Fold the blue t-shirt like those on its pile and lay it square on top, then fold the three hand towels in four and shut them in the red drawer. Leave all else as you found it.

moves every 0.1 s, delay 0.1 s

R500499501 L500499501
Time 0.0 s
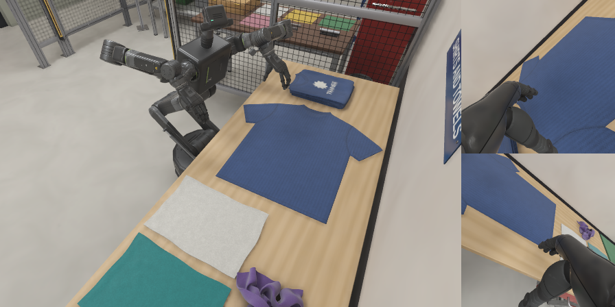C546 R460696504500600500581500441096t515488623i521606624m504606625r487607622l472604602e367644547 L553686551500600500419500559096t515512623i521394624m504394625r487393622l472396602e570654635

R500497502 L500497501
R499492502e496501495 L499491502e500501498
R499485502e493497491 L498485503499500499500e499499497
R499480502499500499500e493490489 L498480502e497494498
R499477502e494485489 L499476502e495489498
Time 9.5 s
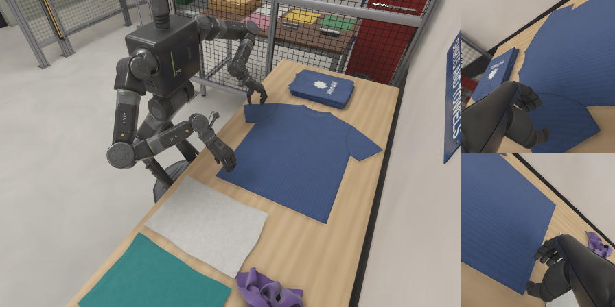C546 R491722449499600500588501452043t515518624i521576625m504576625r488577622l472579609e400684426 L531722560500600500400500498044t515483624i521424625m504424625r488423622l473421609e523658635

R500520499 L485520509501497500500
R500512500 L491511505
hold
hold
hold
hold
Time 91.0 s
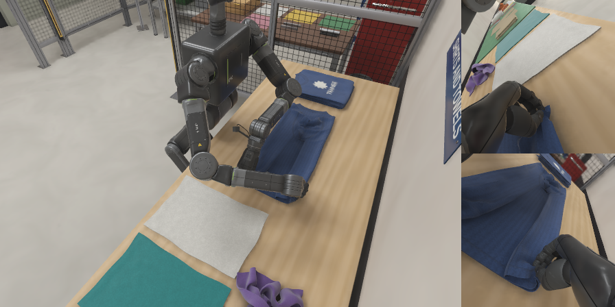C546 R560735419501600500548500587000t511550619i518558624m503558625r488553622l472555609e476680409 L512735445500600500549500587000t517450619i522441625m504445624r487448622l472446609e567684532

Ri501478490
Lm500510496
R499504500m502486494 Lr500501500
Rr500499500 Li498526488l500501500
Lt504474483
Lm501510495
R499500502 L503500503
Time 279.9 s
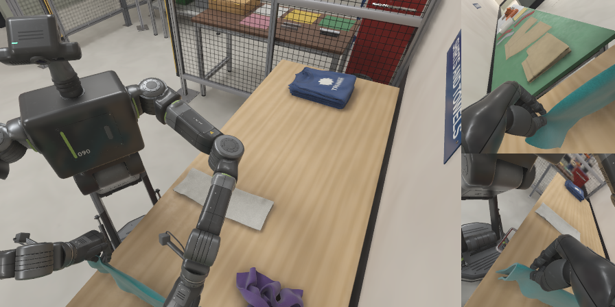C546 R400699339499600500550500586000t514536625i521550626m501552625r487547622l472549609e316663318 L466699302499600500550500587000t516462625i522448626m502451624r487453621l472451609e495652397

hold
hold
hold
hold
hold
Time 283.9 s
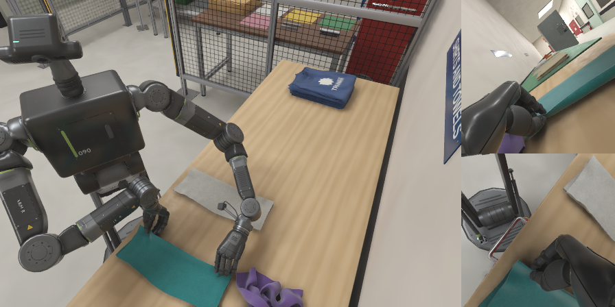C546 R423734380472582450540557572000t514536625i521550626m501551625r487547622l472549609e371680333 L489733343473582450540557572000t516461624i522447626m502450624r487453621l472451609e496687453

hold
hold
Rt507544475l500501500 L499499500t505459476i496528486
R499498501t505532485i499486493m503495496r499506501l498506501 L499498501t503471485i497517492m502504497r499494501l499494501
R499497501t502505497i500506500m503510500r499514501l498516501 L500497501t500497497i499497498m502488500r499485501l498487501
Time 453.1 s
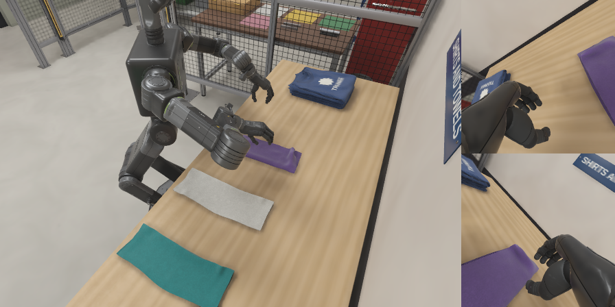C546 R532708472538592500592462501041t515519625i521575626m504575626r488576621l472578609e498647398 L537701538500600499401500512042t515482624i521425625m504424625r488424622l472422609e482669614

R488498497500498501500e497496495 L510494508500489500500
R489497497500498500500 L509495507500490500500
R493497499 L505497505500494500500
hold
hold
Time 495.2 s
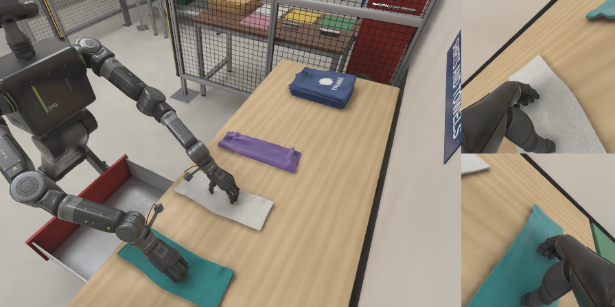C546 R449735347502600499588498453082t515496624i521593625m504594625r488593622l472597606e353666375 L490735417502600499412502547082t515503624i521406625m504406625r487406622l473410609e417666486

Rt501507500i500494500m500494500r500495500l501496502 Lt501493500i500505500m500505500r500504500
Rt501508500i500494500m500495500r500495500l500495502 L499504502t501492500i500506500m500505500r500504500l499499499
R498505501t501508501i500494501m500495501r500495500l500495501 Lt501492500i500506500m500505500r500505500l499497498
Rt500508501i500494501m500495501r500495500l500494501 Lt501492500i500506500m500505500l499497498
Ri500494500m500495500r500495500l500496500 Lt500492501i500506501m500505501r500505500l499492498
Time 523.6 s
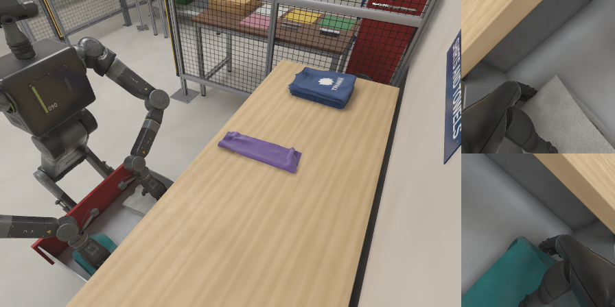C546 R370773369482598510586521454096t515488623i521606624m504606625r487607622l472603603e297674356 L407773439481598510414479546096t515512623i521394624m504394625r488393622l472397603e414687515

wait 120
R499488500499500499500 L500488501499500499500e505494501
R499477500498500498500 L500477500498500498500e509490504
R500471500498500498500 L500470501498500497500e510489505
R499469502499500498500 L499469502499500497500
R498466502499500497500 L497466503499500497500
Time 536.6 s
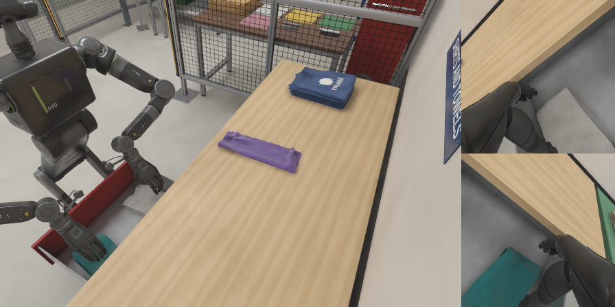C546 R367745370492600504588509453096t515488623i521606624m504606625r487607622l472603603e285661351 L404745440489599506413488547096t515512623i521394624m504394625r488393622l472397603e421678520

R491464506498500497500 L498467503499500498500e507488500
R491466506498500497500 L500469503e507488500
R490467506499500497500 L501471503499500499500e506489500
R489470507499500498500 L502473503499500499500e506489501
R490472507499500498500 L501476503
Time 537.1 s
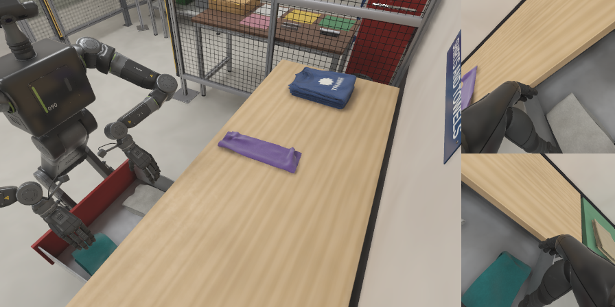C546 R362727373498600501588502452096t515488623i521606624m504606625r487607622l472603603e276650351 L404728441493600503412492547096t515512623i521394624m504394625r488393622l472397603e425672520

R492476506499499498500 L501480504500500499500
R495486504 L501488503
R498495502
hold
R501499500
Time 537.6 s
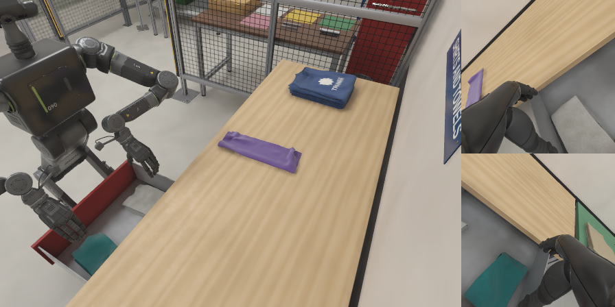C546 R359719375500600500588500453096t515488623i521606624m504606625r487607622l472603603e271644351 L404721442494600503412493547096t515512623i521394624m504394625r488393622l472397603e427669521

hold
hold
hold
R501499501
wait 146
B501503500
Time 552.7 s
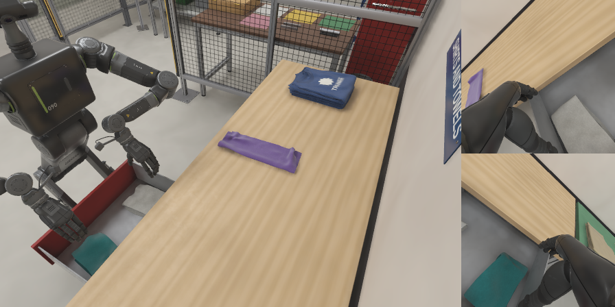C546 R359719375500600500588500453096t515488623i521606624m504606625r487607622l472603603e271644351 L404721442494600503412493547096t515512623i521394624m504394625r488393622l472397603e427669521

B503513500
B507527500
B510540500
B513551501
B515558501
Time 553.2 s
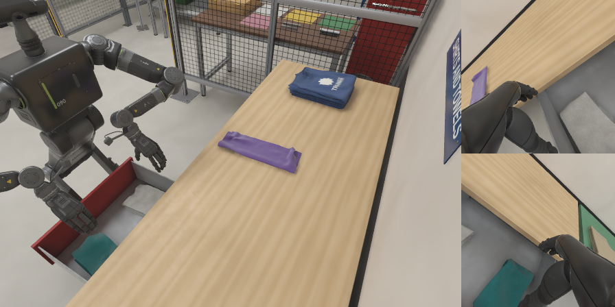C546 R368719384500600500588500453096t515488623i521606624m504606625r487607622l472603603e279645358 L412721452494600503412493547096t515512623i521394624m504394625r488393622l472397603e434668529

B516560501
B515557500
B513551500
B511542500
B507529501
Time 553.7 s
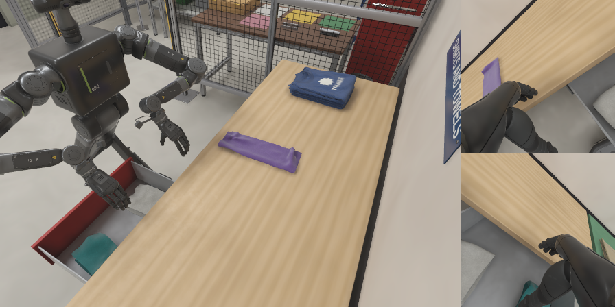C546 R390719407499600500588500453096t515488623i521606624m504606625r487607622l472603603e300644381 L434721475493600503412493547096t515512623i521394624m504394625r488393622l472397603e455669551

B504515500
hold
hold
hold
hold
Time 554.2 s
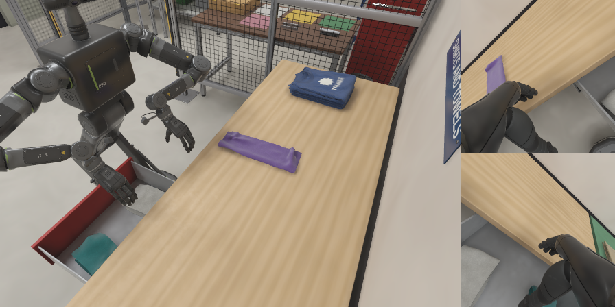C546 R393719410500600500588500453096t515488623i521606624m504606625r487607622l472603603e305644387 L438721478494600503412493547096t515512623i521394624m504394625r488393622l472397603e460669557

hold
hold
hold
hold
hold
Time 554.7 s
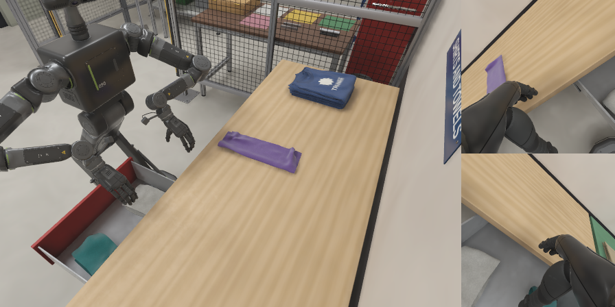C546 R394719411500600500588500453096t515488623i521606624m504606625r487607622l472603603e306644387 L438721479494600503412493547096t515512623i521394624m504394625r488393622l472397603e460669557

hold
hold
hold
hold
hold
hold
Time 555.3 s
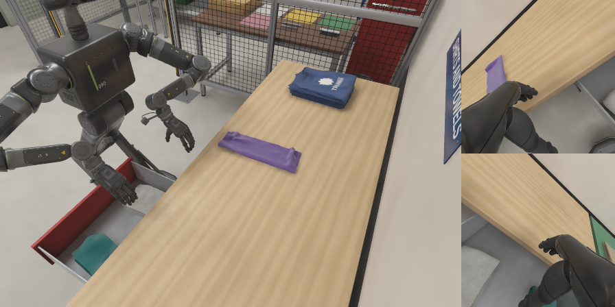C546 R393719411500600500588500453096t515488623i521606624m504606625r487607622l472603603e306644387 L438721479494600503412493547096t515512623i521394624m504394625r488393622l472397603e460669557

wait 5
L511497502t500492502i500505501m500503500r500502500l500502501
L523494503t500491502i500508501m500505500r500505500l500504502
L530493504499499499500i500507501m500506500l500504502
L531494505m500506500r500504500
L532495505m500501500r500505500
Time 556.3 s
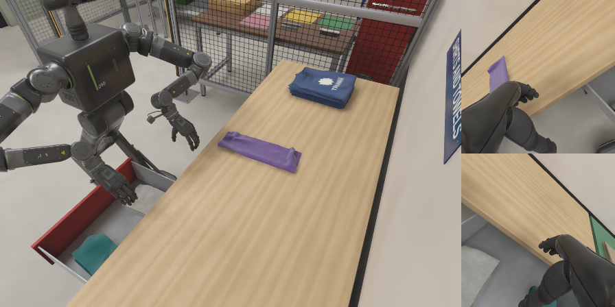C546 R393719411500600500588500453096t515488623i521606624m504606625r487607622l472603603e306644387 L446720480494600503412494547089t516504624i521402625m504398625r488397622l473403606e462666562

L533495505t500492501i500504501m500501501e505486515
L534495505499499499500t499500500i500501500m500502500r500501500
L536496505t500495500i500502500m500503500r500501500
L538496506t500504499i500498499
L538497506500499499500
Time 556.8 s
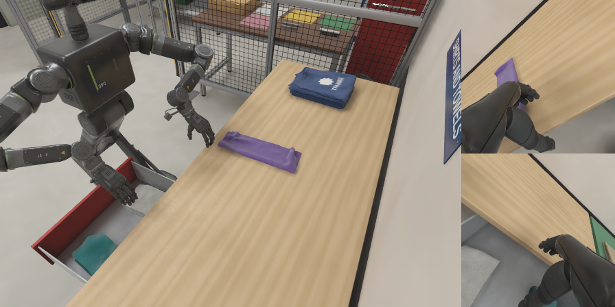C546 R393719411500600500588500453096t515488623i521606624m504606625r487607622l472603603e306644387 L464717482495600502411495546082t515500625i521405626m504402625r488401622l473404606e464660569

L538497506499499498500
L539498506
L540498506e502491506
L538499506499499499500e502492503
L539499506
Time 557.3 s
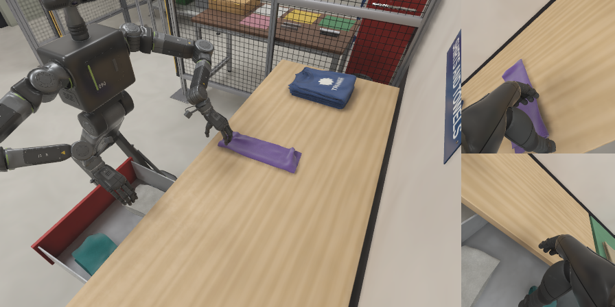C546 R393719411500600500588500453096t515488623i521606624m504606625r487607622l472603603e306644387 L485717484497600502411496545085t515503624i521403625m504403625r488402622l473404606e464656574

L538499506499499499500
L537500506499499498500
L537502506
L536505505
L535507505499499499500
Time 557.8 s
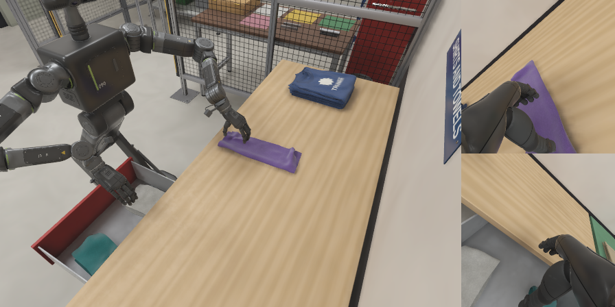C546 R393719411500600500588500453096t515488623i521606624m504606625r487607622l472603603e306644387 L505717487499600501410499544085t515503624i521403625m504403625r488402622l473404606e465655574

L533509505
L532510506499499498500e501501490
L530511505
L529510505
L527511505500499499500
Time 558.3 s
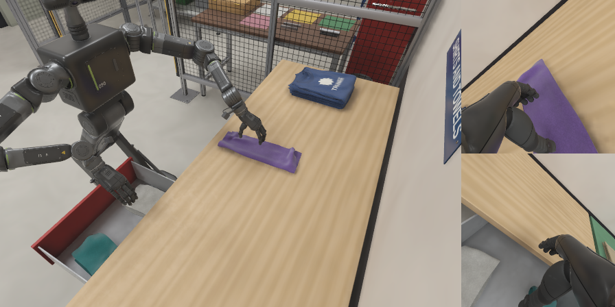C546 R394719411500600500588500453096t515488623i521606624m504606625r487607622l472603603e306644387 L523722489500600500410500543085t515503624i521403625m504403625r488402622l473404606e465656569

L523509505
L513505503499499499500
L505501502
hold
hold
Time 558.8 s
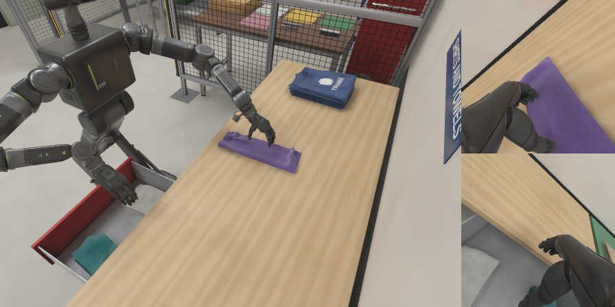C546 R394719411500600500588500453096t515488623i521606624m504606625r487607622l472603603e306644387 L533727491501600499409501542085t515503624i521403625m504403625r488402622l473404606e465658563

hold
hold
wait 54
L498503497
L497506494500500499500
L497509494
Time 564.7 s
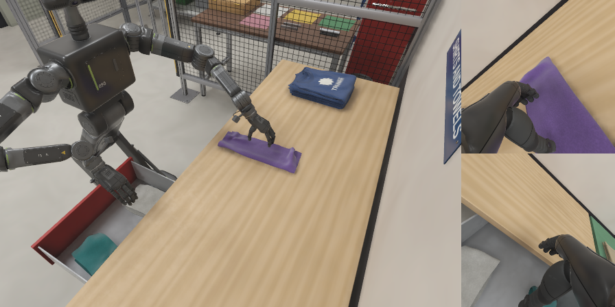C546 R394719411500600500588500453096t515488623i521606624m504606625r487607622l472603603e306644387 L532728490501600499409502542085t515503624i521403625m504403625r488402622l473404606e465658563

L498510497
L499511499
L500510501
L500506501
hold
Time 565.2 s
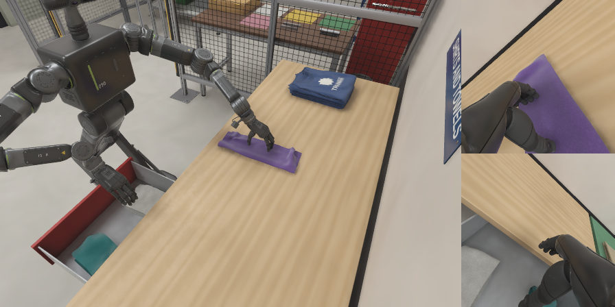C546 R394719411500600500588500453096t515488623i521606624m504606625r487607622l472603603e306644387 L532733489502600499409502542085t515503624i521403625m504403625r488402622l473404606e464661560

hold
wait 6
L499500501
L499502501
L500504501
L500504500
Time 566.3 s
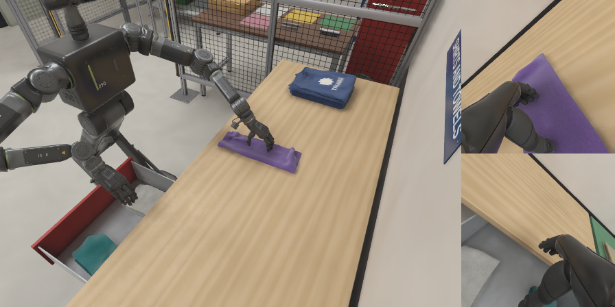C546 R393719411500600500588500453096t515488623i521606624m504606625r487607622l472603603e306644387 L532734489502600499409502542085t515503624i521403625m504403625r488402622l473404606e463662560

L500503501
L499503501
L499503501
hold
L500504501
Lt500500501i501500501
hold
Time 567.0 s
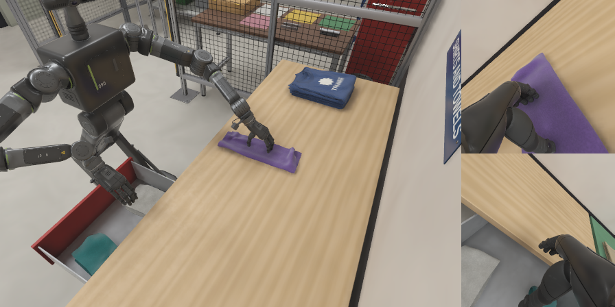C546 R393719411500600500588500453096t515488623i521606624m504606625r487607622l472603603e306644387 L532735488502600499409502542086t515504624i521403625m504403625r488402622l473404606e463662559

L499504502t501499501
Li500499500r500501500l499499500
Lt501493501i500503500m500502500r500506500l500503501
Lt501484501i500507501m500505500
Lt501474501i500512501m500508500
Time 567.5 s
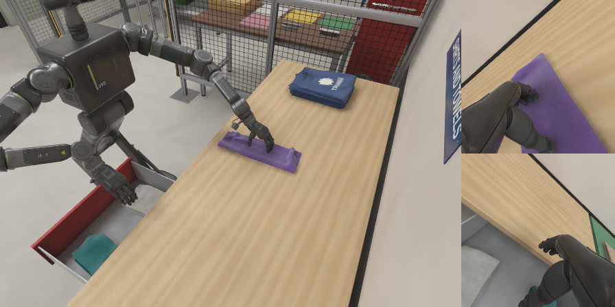C546 R393719411500600500588500453096t515488623i521606624m504606625r487607622l472603603e306644387 L532735488502600499409502542084t514503625i521404626m504404625r488406622l473405607e463662559

Lt501478500i500510501
Lt501489500i500505500m500504500r500502500l500502501
Lt501499499m500502500r500505500l500504502
Lt501502499i500501499m500503500r500507500l500506502
Lt501500499i500503499m500504500r500506500l500506501
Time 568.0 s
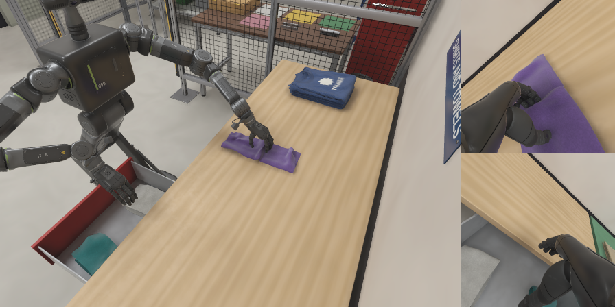C546 R393719411500600500588500453096t515488623i521606624m504606625r487607622l472603603e306644387 L532735488502600499409502542059t515486625i521413627m504411625r488411622l473409609e463662559

Lt502483497i500512498m500510499r500506500l500506500
Lt503466491i499522497m500514498r499506500l500505500
Lt504458486i499526495m500517497r499507500l500506500
Lt504466486i500524495m500517498r500510500l500510500
Lt502480491i500519495m500515498r500512500l500513500
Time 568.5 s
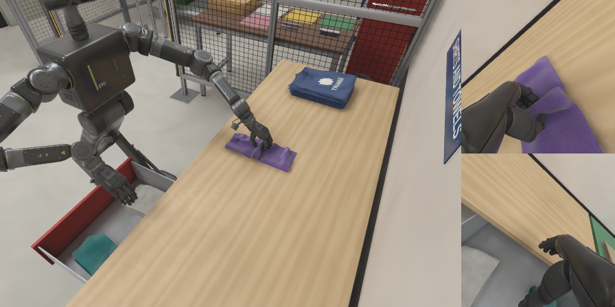C546 R393719411500600500588500453096t515488623i521606624m504606625r487607622l472603603e306644387 L532735488502600499409503542011t517456617i520431623m504427623r487422622l473419609e463662559

L499503502t502483492i500519495m500514498r500511500l500511500
L498504502t502481490i499520494m500513497r500509500l500509500
Lt502479489i500521493m501513497r500506500l500506500
L498505502i500522493m501513497r500505500l500505500
Lt503478488r500504500
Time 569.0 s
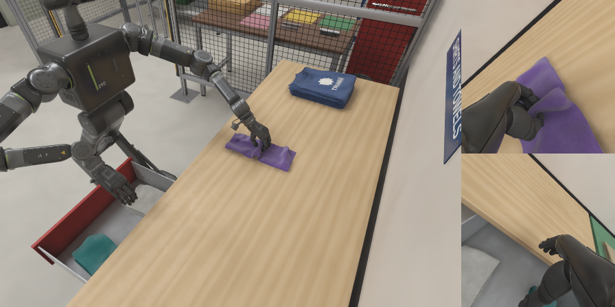C546 R393719411500600500588500453096t515488623i521606624m504606625r487607622l472603603e306644387 L532735488503600499409503542006t517455619i521434624m504435624r487436622l473435609e463663559

Lt502476487i499523492m500513496r500504500l500503500
Lm500513495r500504499l500503500
Lt502475486i499524491m500514495r500504499
Lt503474486r500504499l500502500
L498505502
Lt502473485i497524491m501514495r500504500l500502500
hold
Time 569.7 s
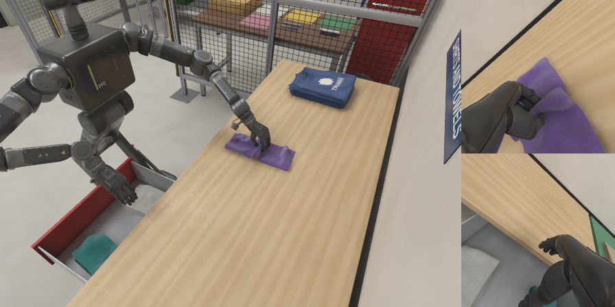C546 R393719411500600500588500453096t515488623i521606624m504606625r487607622l472603603e306644387 L532735488503600499409503542004t519456620i523436625m504438625r487441622l472440609e463663559

Lt502472484i497525490
Li497525490m500514495r501503499l500501500
Ll500501500
Lt501471483i495525490
L499505503r500503500l500501500
Li500526489m502514494l500501500
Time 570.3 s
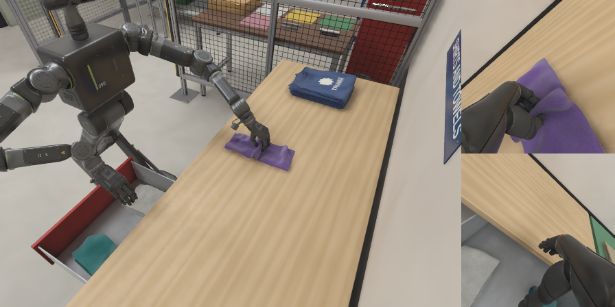C546 R393719411500600500588500453096t515488623i521606624m504606625r487607622l472603603e306644387 L532735488503600499409503542004t517457620i519436626m503440625r488443622l472442609e463662558

Lt504470483
Ll500501500
Lt503469482
Li502526489r500502499
hold
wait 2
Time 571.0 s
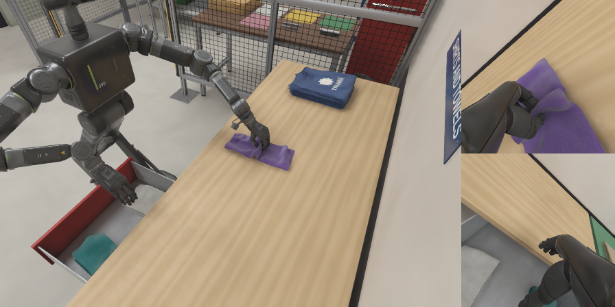C546 R393719411500600500588500453096t515488623i521606624m504606625r487607622l472603603e306644387 L532735488503600499409503542003t518457621i518437625m504440625r487445622l472444609e463662559

hold
hold
hold
hold
hold
hold
hold
hold
hold
hold
hold
hold
Lm500514494
hold
hold
hold
hold
hold
hold
Ll500501500
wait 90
L500495501
L499489502
L499483502i502527489
L499480502
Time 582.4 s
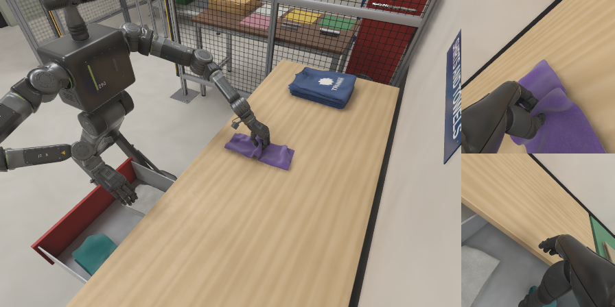C546 R393719411500600500588500453096t515488623i521606624m504606625r487607622l472603603e306644387 L532733488502600499409502542003t518457621i517437625m503441625r487445622l472445609e464661560

L500476501500500501500m502514494r500502500
L500475501t500468481
L500474500t500467481m501513494r500502500l500501500
L500474500i495526489
L500473501501500501500t499467480m501514494
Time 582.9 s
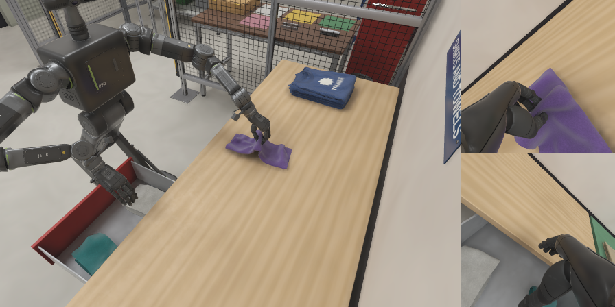C546 R394719411500600500588500453096t515488623i521606624m504606625r487607622l472603603e306644387 L532721488501600499409502542002t522457621i525438626m504442625r487447622l472445609e465656563

L500473501t499466480r500501500l501501500e504484503
L499473500501501501500i497528488
L499473501501501502500m501514493r500501500
L498473501t500466479r500501500l500501500
L498473502i499529488
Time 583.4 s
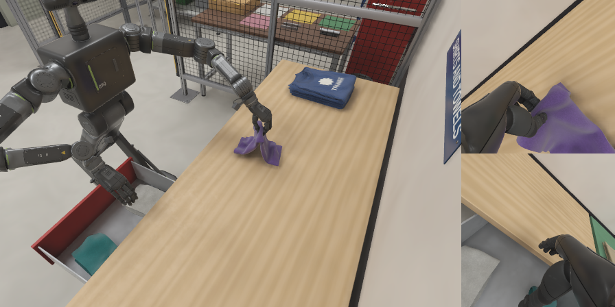C546 R394719411500600500588500453096t515488623i521606624m504606625r487607622l472603603e306644387 L532707488499600501410499543001t521457622i520437626m505443626r487448622l473446609e467649564

L498474502500501501500
L498475502500501502500r500501500
L498476501t500465478i498529487m500514493l500501500
L498478501501501501500
L498479501501501501500t500464478
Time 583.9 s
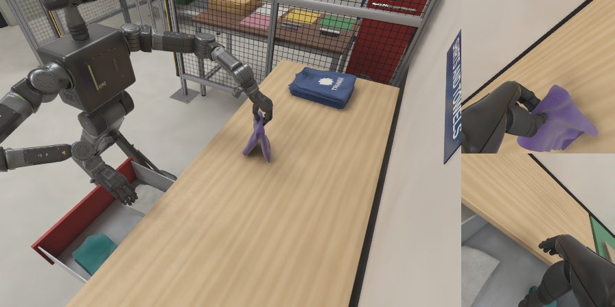C546 R394719411500600500588500453096t515488623i521606624m504606625r487607622l472603603e306644387 L531694489497600501410497543001t521457622i522438627m505444626r487449622l472447609e468644566

L498481502m500514493
L498488501
L499495501r500501500
hold
Lm502514493l500501500
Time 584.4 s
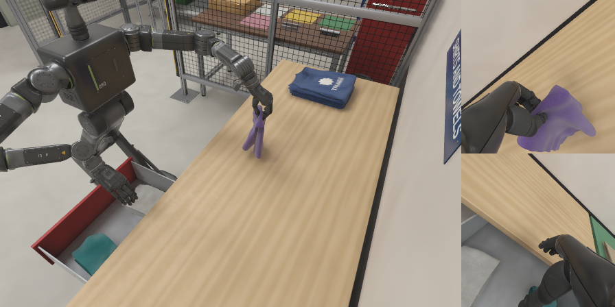C546 R393719411500600500588500453096t515488623i521606624m504606625r487607622l472603603e306644387 L530687489496600502410496544001t521457622i522438627m503444626r487450622l472448609e468641566

hold
hold
Li497529487
hold
hold
